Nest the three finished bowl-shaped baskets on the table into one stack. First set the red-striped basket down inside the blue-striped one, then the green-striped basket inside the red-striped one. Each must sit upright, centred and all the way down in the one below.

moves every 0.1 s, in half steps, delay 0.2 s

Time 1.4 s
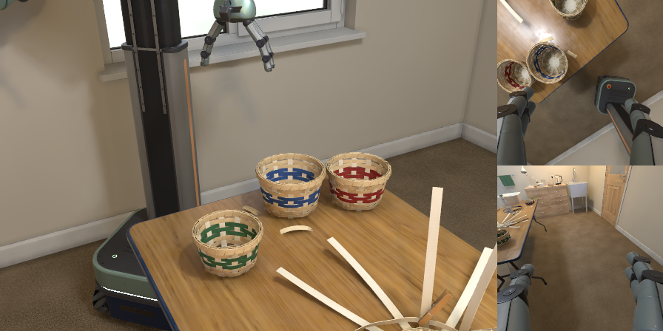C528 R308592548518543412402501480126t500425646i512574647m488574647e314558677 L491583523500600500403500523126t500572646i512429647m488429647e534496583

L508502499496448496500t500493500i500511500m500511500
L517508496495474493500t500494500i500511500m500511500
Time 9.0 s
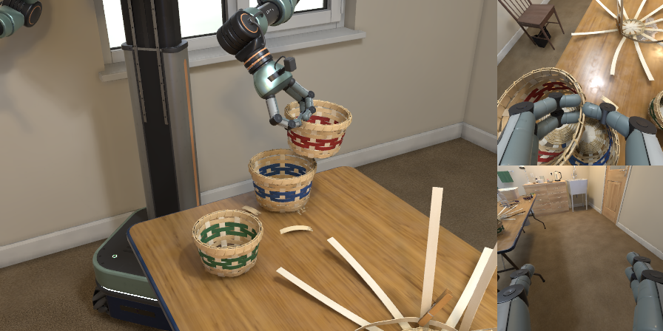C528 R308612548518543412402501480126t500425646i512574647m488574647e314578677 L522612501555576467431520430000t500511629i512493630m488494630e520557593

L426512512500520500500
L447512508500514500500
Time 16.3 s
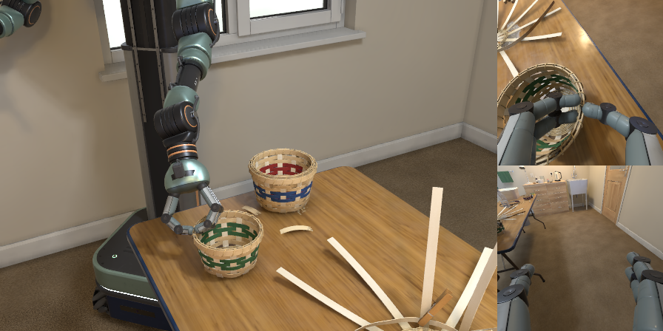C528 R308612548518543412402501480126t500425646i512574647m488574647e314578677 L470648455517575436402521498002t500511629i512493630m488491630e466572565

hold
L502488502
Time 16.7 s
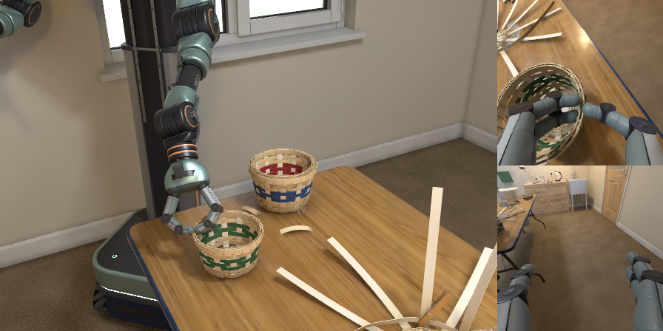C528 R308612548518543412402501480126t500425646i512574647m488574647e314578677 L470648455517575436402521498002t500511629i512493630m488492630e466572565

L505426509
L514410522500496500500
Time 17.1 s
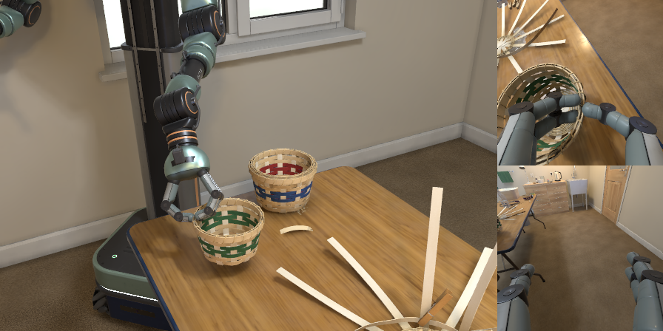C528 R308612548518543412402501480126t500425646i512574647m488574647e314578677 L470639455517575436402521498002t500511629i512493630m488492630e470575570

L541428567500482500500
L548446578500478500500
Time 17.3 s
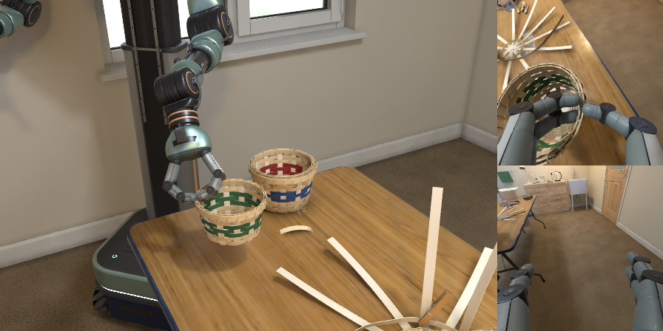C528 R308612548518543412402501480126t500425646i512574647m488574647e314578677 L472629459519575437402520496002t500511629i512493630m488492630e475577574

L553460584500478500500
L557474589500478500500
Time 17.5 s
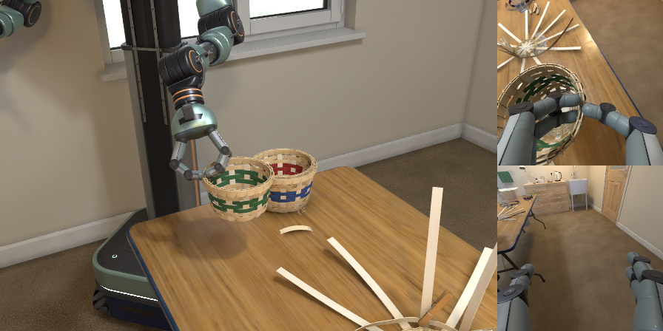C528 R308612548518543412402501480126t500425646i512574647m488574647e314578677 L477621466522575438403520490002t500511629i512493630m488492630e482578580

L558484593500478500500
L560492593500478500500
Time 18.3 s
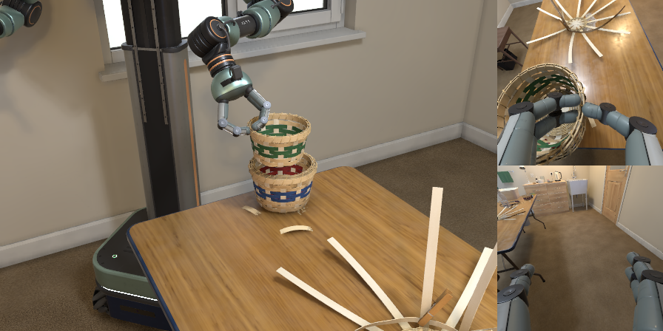C528 R308612548518543412402501480126t500425646i512574647m488574647e314578677 L499616501540575447410520460002t500511629i512493630m488492630e513568602

L503500506
hold
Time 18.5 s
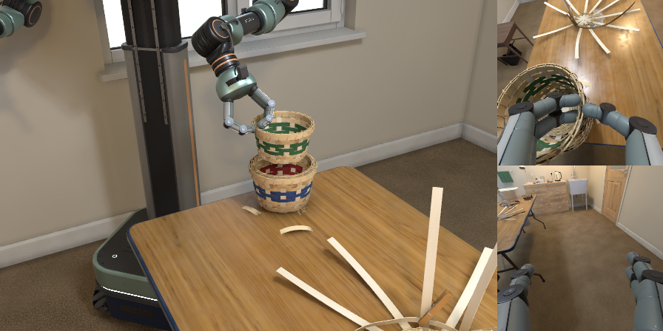C528 R308612548518543412402501480126t500425646i512574647m488574647e314578677 L502617505542576449412520457002t500511629i512493630m488492630e516566604

hold
L500506502500498502500
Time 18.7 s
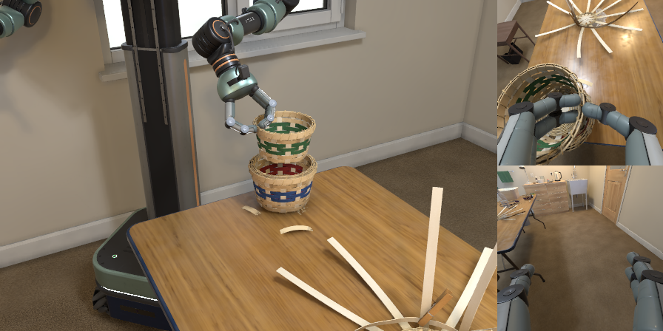C528 R308612548518543412402501480126t500425646i512574647m488574647e314578677 L502617505542575450412520456002t500511629i512493630m488492630e516566604

L500516504
L500530504498498504500
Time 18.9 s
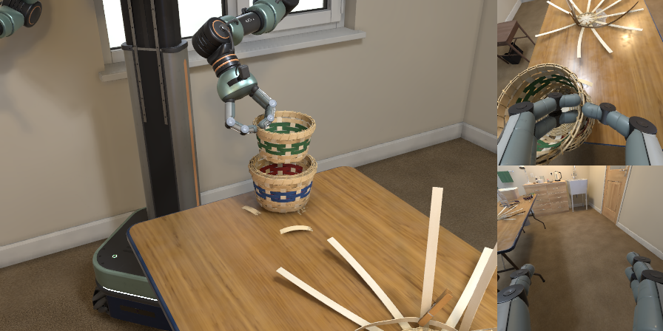C528 R308612548518543412402501480126t500425646i512574647m488574647e314578677 L502617505542575450413520456002t500511629i512493630m488492630e516566604

L500544504496498504500t500484490i500514490
L500552504498496502500
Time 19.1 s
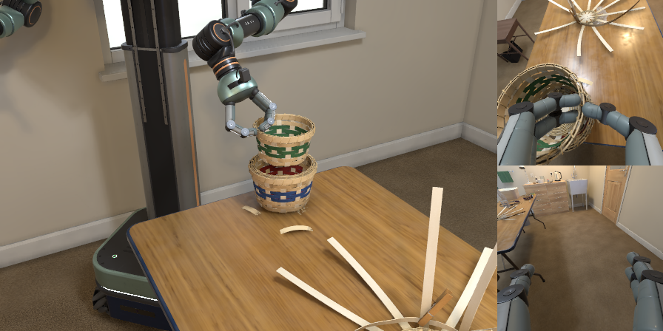C528 R308612548518543412402501480126t500425646i512574647m488574647e314578677 L502619506542576450413519455002t500511629i512493630m488492630e515567604

L500552504498498502500
L500548502
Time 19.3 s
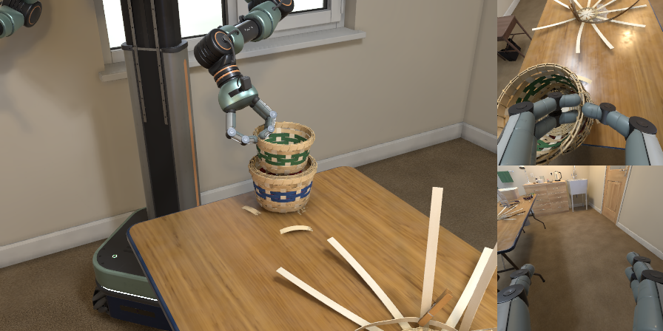C528 R308612548518543412402501480126t500425646i512574647m488574647e314578677 L502625506542576450413517454002t500511629i512493630m488492630e513569606

L500544504
L500536502500500500500
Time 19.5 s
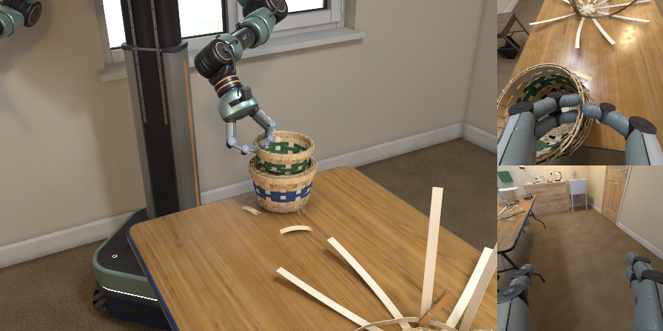C528 R308612548518543412402501480126t500425646i512574647m488574647e314578677 L502631506541576449413516453002t500511629i512493630m488492630e509572607

L500528502
L500518502
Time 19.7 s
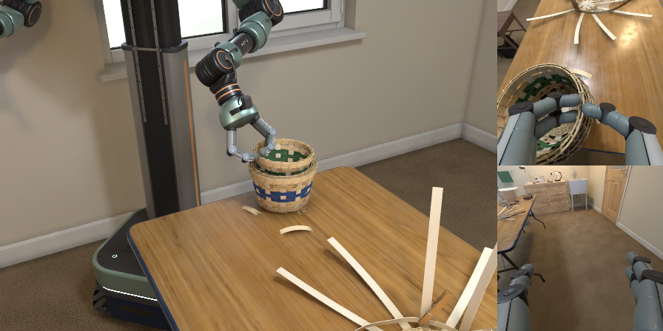C528 R308612548518543412402501480126t500425646i512574647m488574647e314578677 L502635506541576449413516453002t500511629i512493630m488492630e506575608

L500510504
L502504502
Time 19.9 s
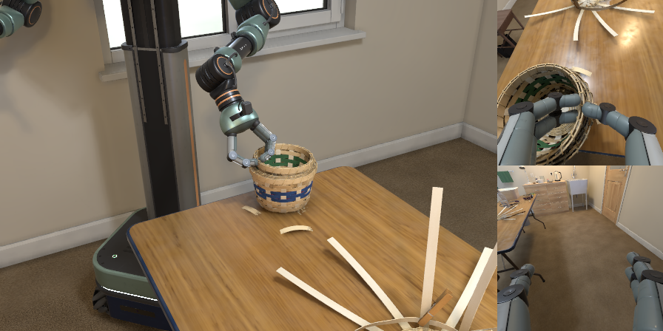C528 R308612548518543412402501480126t500425646i512574647m488574647e314578677 L502638506541576449413516453002t500511629i512493630m488492630e504576609

hold
hold
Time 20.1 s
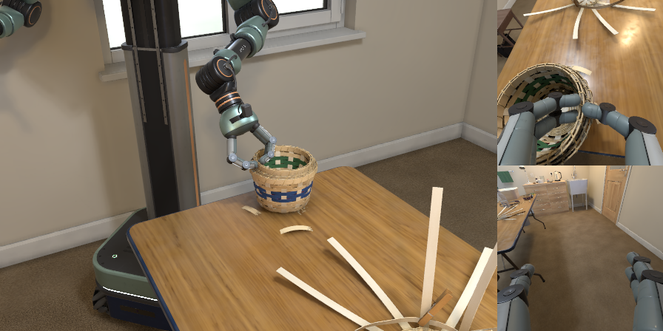C528 R308612548518543412402501480126t500425646i512574647m488574647e314578677 L502639506541576449413516453002t500511629i512493630m488492630e503577609

hold
Lt500492496i500508496m500508496
Lt500501500i500501500m500501500
Lt500502500i500498500m500499500
Lt500503500i500497500m500497500
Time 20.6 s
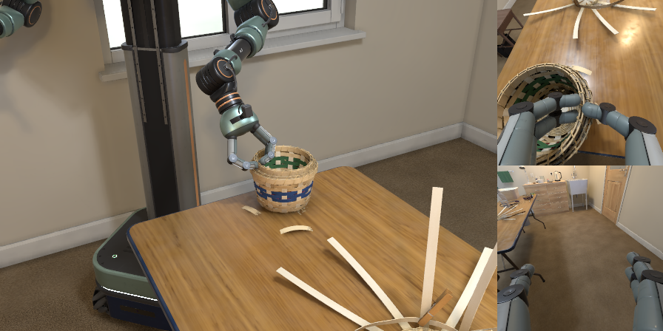C528 R308612548518543412402501480126t500425646i512574647m488574647e314578677 L502639506542576449413516453002t500511629i512493631m488492630e503577609

Lt500503500i500495500m500496500
Lt500503500
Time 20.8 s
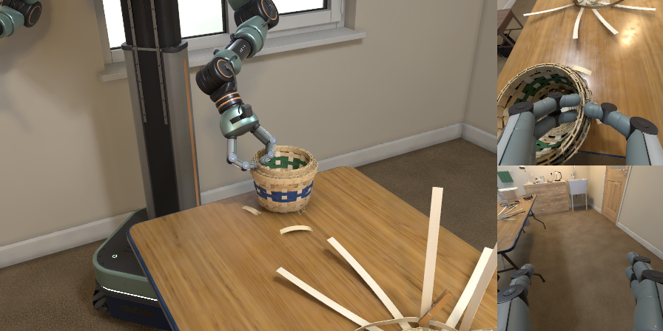C528 R308612548518543412402501480126t500425646i512574647m488574647e314578677 L502639506541576449413516453005t500513630i512492630m488490631e503577609

Lt500503500m500498500
hold
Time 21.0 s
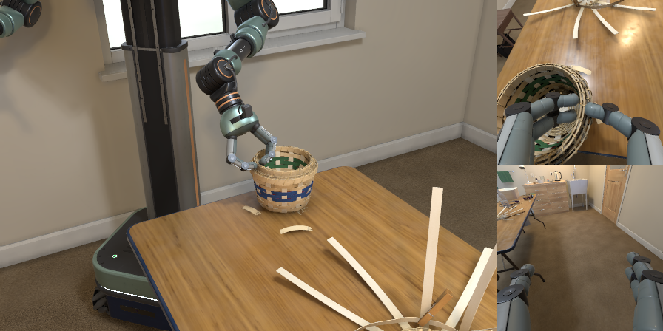C528 R308612548518543412402501480126t500425646i512574647m488574647e314578677 L502639506541576449413516453009t500515630i512489631m488488631e503577609

Lt500501500
hold
L500492502t500506500i500491500m500492500
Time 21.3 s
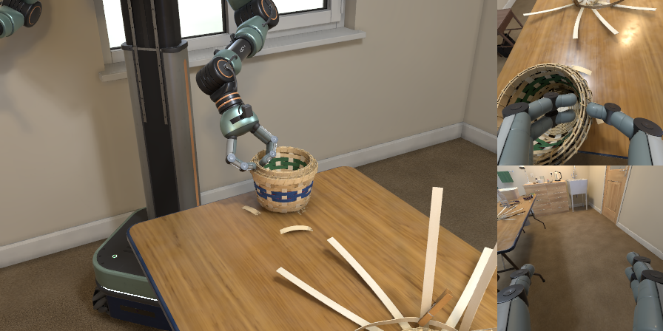C528 R308612548518543412402501480126t500425646i512574647m488574647e314578677 L502639506541576449413516453012t500517629i512488631m488487631e503577609

L500484502
L500468504t500504500
L497450510
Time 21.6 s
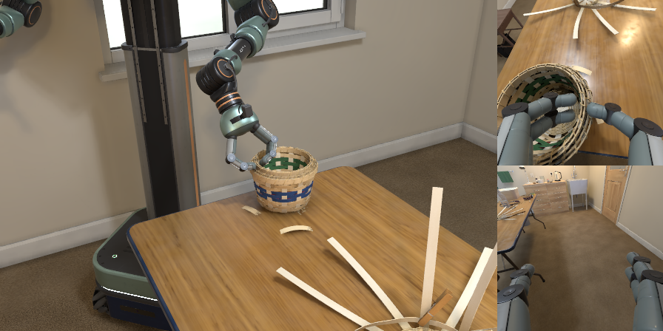C528 R308612548518543412402501480126t500425646i512574647m488574647e314578677 L502639506541576449413516453015t500518629i512486631m488485631e503576609

L492430519
L484412532
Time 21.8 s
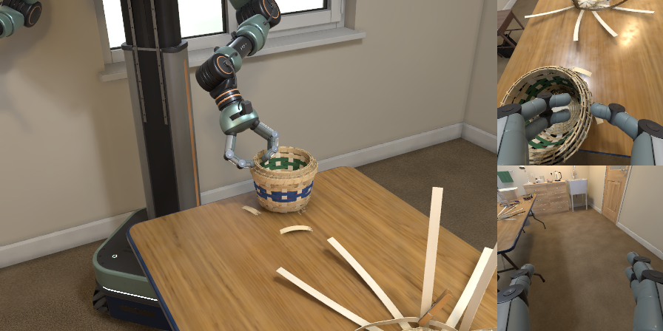C528 R308612548518543412402501480126t500425646i512574647m488574647e314578677 L502636506541576449413516453025t500522629i512480631m488480631e505575609

L479412544
L476426550
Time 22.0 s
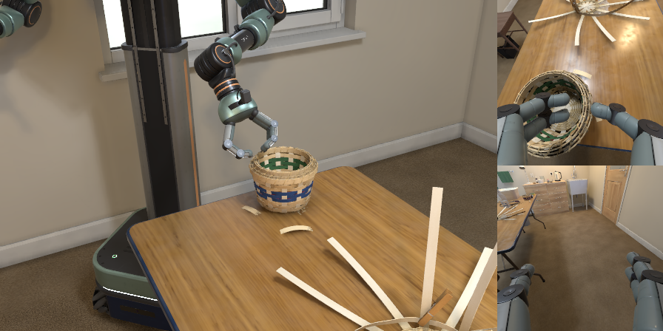C528 R308612548518543412402501480126t500425646i512574647m488574647e314578677 L501629508541576449413516453026t500522629i512479631m488479631e509572609

L477446546
L482466534
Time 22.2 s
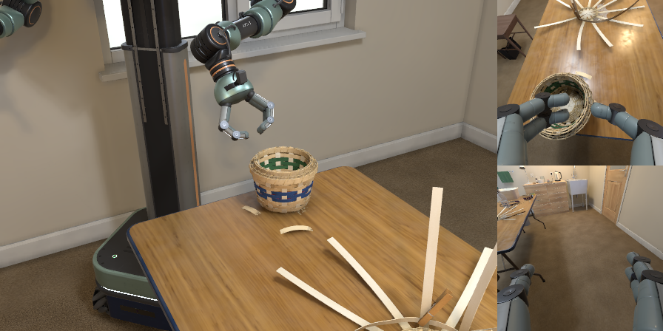C528 R308612548518543412402501480126t500425646i512574647m488574647e314578677 L499620512541576449413516453026t500522629i512479631m488479631e516566609

L492482521
hold
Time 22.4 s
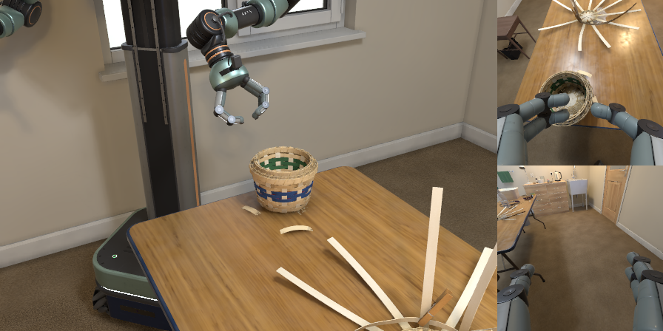C528 R308612548518543412402501480126t500425646i512574647m488574647e314578677 L496614517541576449413516453026t500522629i512479631m488479631e520562610

hold
hold
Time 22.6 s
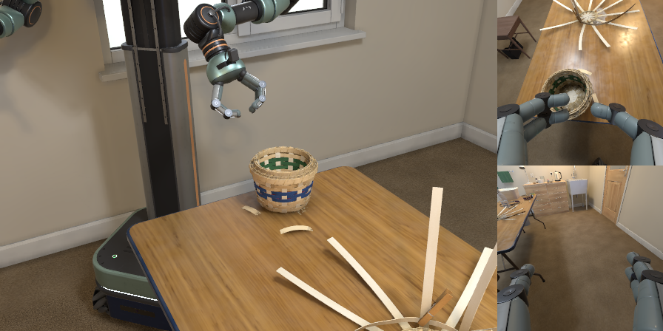C528 R308612548518543412402501480126t500425646i512574647m488574647e314578677 L495612519541576449413516453026t500522629i512479631m488479631e521561610

L503506494
L504518486502498500500
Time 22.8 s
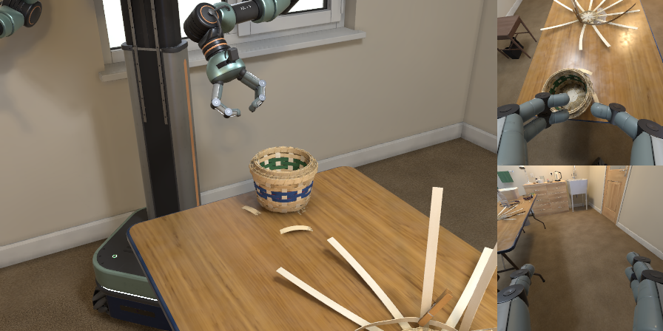C528 R308612548518543412402501480126t500425646i512574647m488574647e314578677 L495612519541576449413516453026t500522629i512479631m488479631e521560610

L509538477
L512554467504498500500
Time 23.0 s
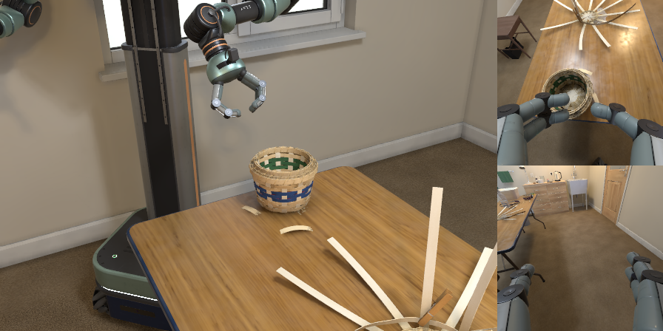C528 R308612548518543412402501480126t500425646i512574647m488574647e314578677 L495612519541576449413516453026t500522629i512479631m488479631e521561610

L514564463504500498500
L516564464504500498500
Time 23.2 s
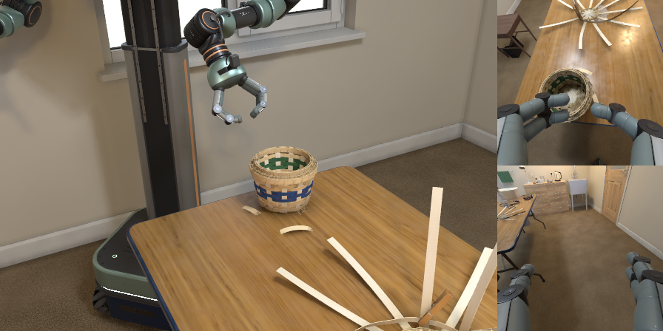C528 R308612548518543412402501480126t500425646i512574647m488574647e314578677 L496616516542576451414517452026t500522629i512479631m488479631e517565610

L517562470504498498500
L517556474504498500500
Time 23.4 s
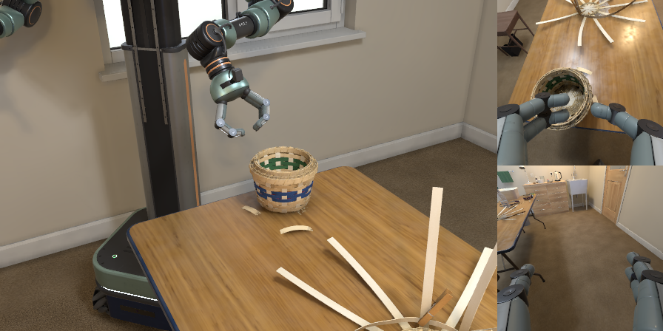C528 R308612548518543412402501480126t500425646i512574647m488574647e314578677 L498623512542577452414518452026t500522629i512479631m488479631e511571610

L514546481504498500500
L513536487t500494500i500504500m500505500
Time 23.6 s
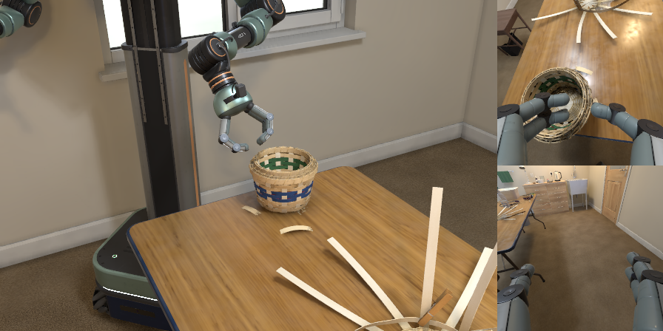C528 R308612548518543412402501480126t500425646i512574647m488574647e314578677 L500630509543578454414519452026t500522629i512479631m488479631e506574608

L511524493502500500500i500505500
L506512497502500500500t500495500i500505500m500506500
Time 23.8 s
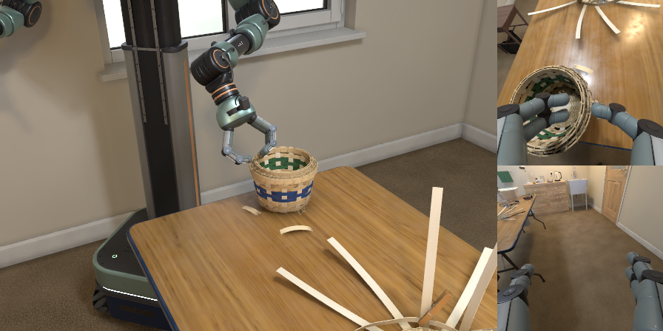C528 R308612548518543412402501480126t500425646i512574647m488574647e314578677 L501635506543579456415520452026t500522629i512479631m488479631e503576606

L502504500t500497500i500505500m500506500
Lt500498500i500505500m500506500
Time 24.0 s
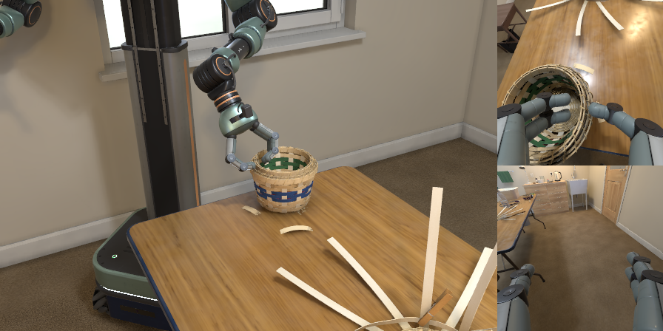C528 R308612548518543412402501480126t500425646i512574647m488574647e314578677 L502638505543579457415520452019t500518629i512482631m488482631e501577605

L500498502t500498500i500505500m500506500
Lt500497500i500505500m500506500
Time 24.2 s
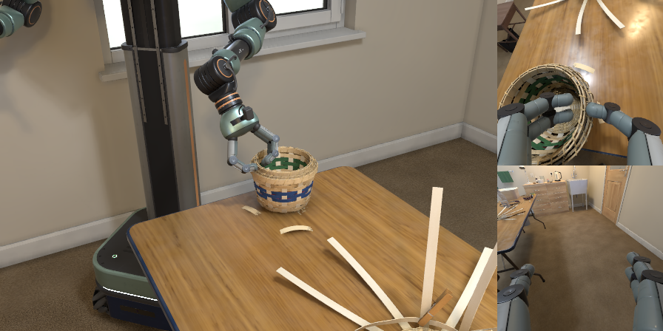C528 R308612548518543412402501480126t500425646i512574647m488574647e314578677 L503639505543579457415521452014t500516630i512484631m488485631e501577604

Lt500496500i500505500m500506500
Lt500496500i500505500m500505500
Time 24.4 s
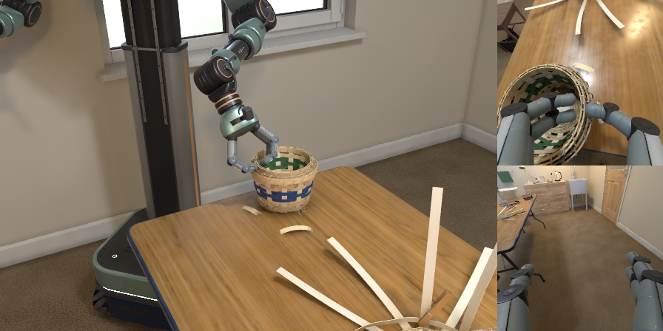C528 R308612548518543412402501480126t500425646i512574647m488574647e314578677 L503639505543579457415521452010t500515630i512487631m488489631e501577604

Lt500501500i500505500m500501499
Lt500497497i500502498m500504497
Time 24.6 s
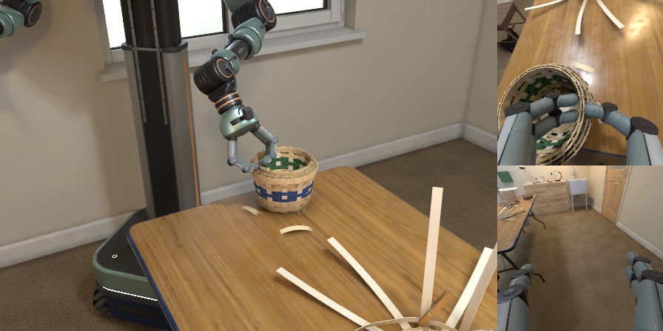C528 R308612548518543412402501480126t500425646i512574647m488574647e314578677 L502639505543579457415521452005t500513630i512490631m488492631e501577604

Lt500491494i500506496m500509494
L500496502t500485490i500510493m500513492
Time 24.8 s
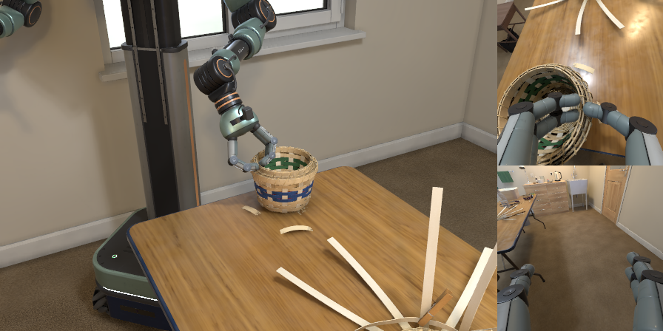C528 R308612548518543412402501480126t500425646i512574647m488574647e314578677 L502639505543579457415521452003t500513630i512493631m488492632e501577604

L500492502500502500500t500485490i500510493m500514491
L497492506500508500500t500485490i500508495m500516490
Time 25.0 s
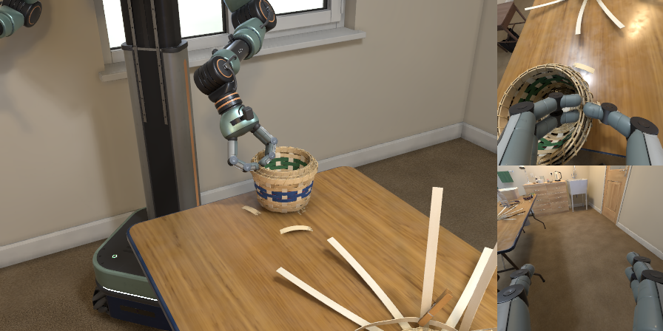C528 R308612548518543412402501480126t500425646i512574647m488574647e314578677 L503639505543579457415521452001t500512629i512494629m488493631e501577604

L497494508500514500500t500488493i500504498m500515492
L497498512498518500500t500492495i500501500m500512494
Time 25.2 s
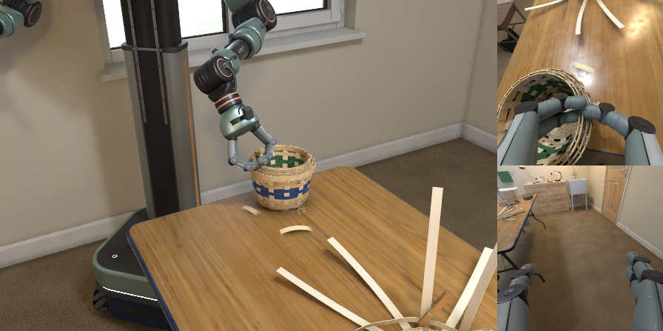C528 R308612548518543412402501480126t500425646i512574647m488574647e314578677 L503639505543579457415521452000t500510628i512500626m488493631e501577604

L497500512498520500500t500495497i500499501m500510495
L497502510500518500500
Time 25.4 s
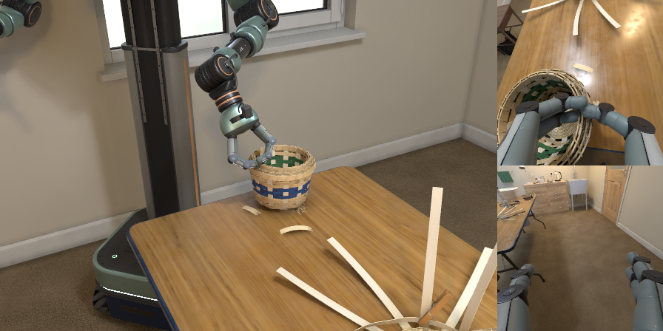C528 R308612548518543412402501480126t500425646i512574647m488574647e314578677 L502638506541579455412521457000t500509628i512500626m488493631e503576606

L497504508500512500500
hold
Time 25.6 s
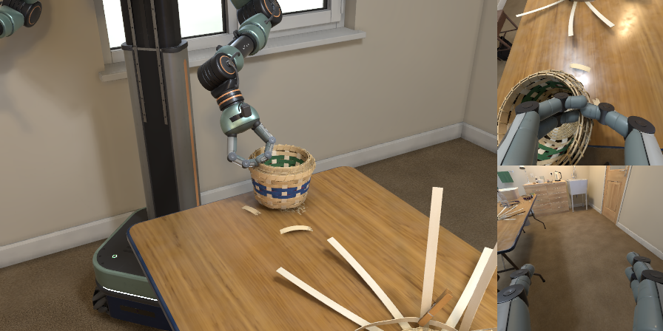C528 R308612548518543412402501480126t500425646i512574647m488574647e314578677 L502638507538579452410521463000t500509629i512500627m488493631e505575608

hold
hold
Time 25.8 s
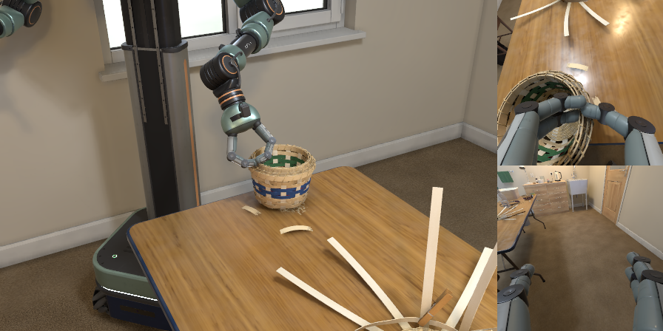C528 R308612548518543412402501480126t500425646i512574647m488574647e314578677 L501639507536579450408521467000t500510629i512499627m488493631e507574609

Lt500497498m500505498
Lt500500499m500501500
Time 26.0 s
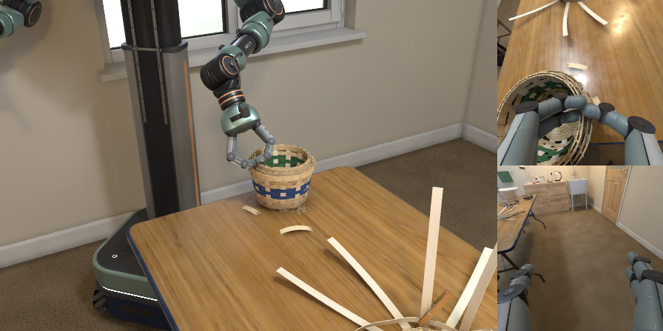C528 R308612548518543412402501480126t500425646i512574647m488574647e314578677 L501639507536579450408521468000t500510629i512499627m488493631e507574609

Lt500502500i500498500m500499500
Lt500503500i500497500m500497500
Lt500504500i500495500m500496499
Lt500506500i500491501m500493499
Lt500503500i500491502
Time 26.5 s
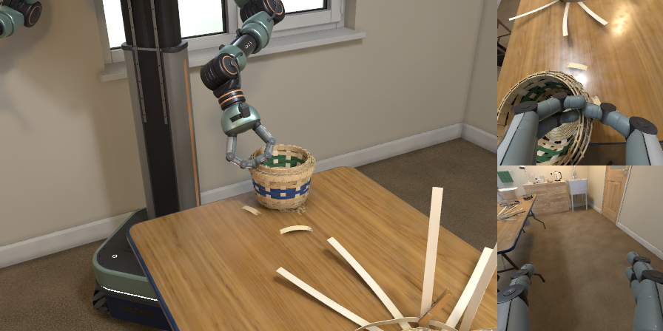C528 R308612548518543412402501480126t500425646i512574647m488574647e314578677 L501639507536579450408521468000t500512629i512498627m488492632e507574609

Lt500501500i500492502m500497500
Lt500499500i500495502
